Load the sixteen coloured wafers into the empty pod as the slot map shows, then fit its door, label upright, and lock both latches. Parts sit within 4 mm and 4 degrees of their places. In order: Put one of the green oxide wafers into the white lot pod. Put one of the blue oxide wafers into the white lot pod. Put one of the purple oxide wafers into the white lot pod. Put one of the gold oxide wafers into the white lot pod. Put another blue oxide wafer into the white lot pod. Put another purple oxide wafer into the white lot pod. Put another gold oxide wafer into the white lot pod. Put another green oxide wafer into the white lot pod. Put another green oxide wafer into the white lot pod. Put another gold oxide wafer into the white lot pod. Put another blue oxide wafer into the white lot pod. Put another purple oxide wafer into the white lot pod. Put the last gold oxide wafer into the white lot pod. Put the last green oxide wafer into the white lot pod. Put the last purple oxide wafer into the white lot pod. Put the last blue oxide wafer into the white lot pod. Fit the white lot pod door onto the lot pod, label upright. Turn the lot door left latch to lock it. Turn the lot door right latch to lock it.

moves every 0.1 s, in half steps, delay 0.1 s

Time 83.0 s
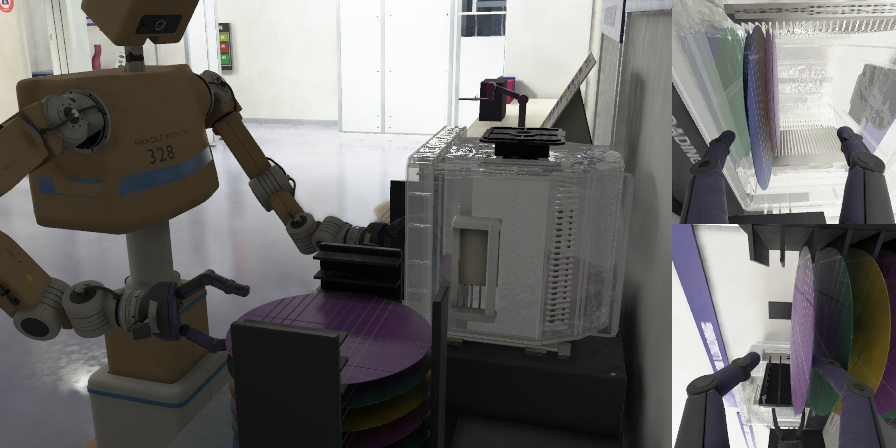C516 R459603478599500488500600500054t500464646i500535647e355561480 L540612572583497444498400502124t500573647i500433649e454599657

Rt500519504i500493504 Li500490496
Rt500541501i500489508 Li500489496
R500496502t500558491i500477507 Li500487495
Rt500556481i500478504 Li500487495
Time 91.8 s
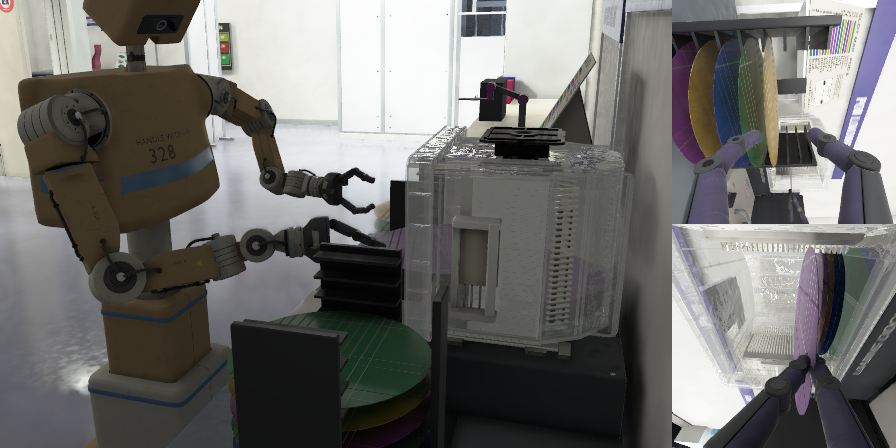C516 R515600559600495504505600500000t500523643i500534658e395609531 L517611686586500448500400500054t500536646i500465647e437567747

Ri500436479
Ri500435478
Ri500436479
R498498500i500435478 L501498496
R498500498i500436479 L513498488
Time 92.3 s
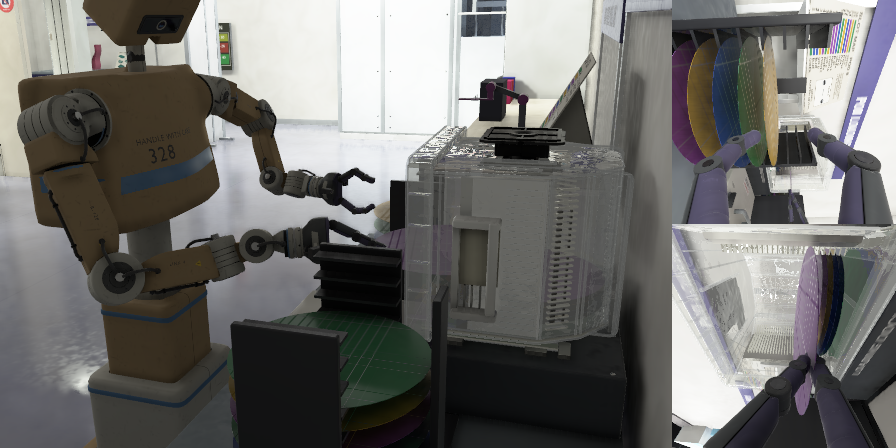C516 R515600558600495504505600500000t500523643i500534658e395609531 L517611686586500448500400500054t500536646i500465647e437567747

R500502498i500435478 L526496481500500498500
R503502496i500436479 L535496477
R505498497i500435478 L536496475
R511496494i500436479 L535496477
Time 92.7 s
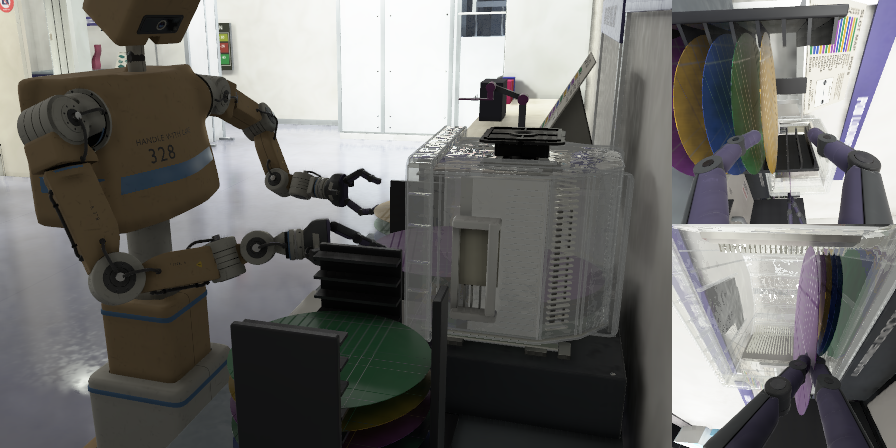C516 R516601558600495504505600500000t500523643i500534658e395608531 L523611682586499448499400500054t500536646i500465647e439571744

R516496491i500435478 L526496481
R520496490i500436479
R524496491i500435478 L501496496
R533496486i500436479
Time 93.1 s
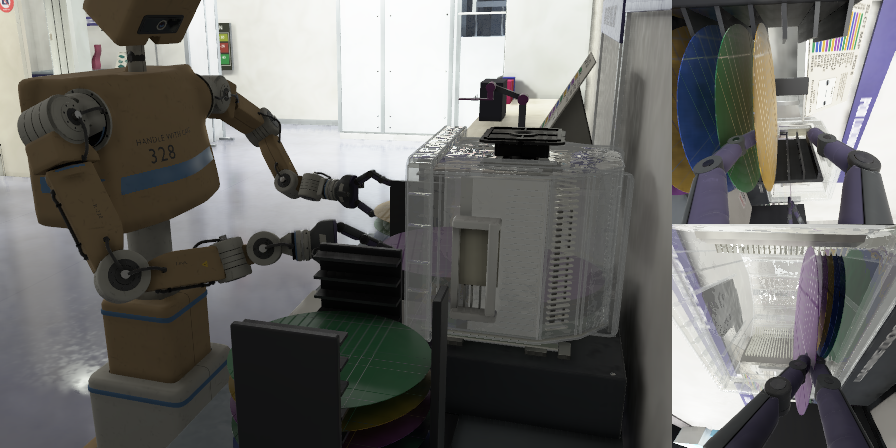C516 R520601557600495504505600500000t500523643i500534658e399607531 L528611679586500448500400500054t500536646i500465647e440573743

R544494483i500435478
R551494480500500500500i500436479
R549494481i500435478
R540496484500500502500i500436479
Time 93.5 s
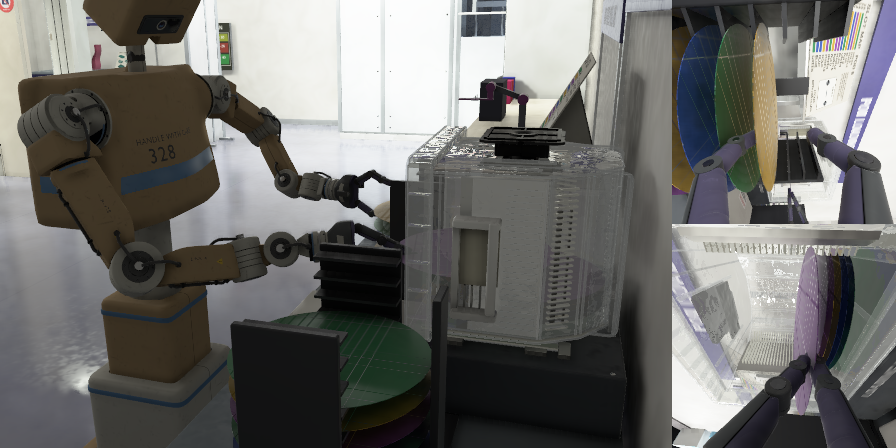C516 R531600553600495504505600500000t500523643i500534658e407602532 L528611679586500448500400500054t500536646i500465647e440573743

R527494489i500435478
R512496492i500436479
Ri500435478
Ri500436479
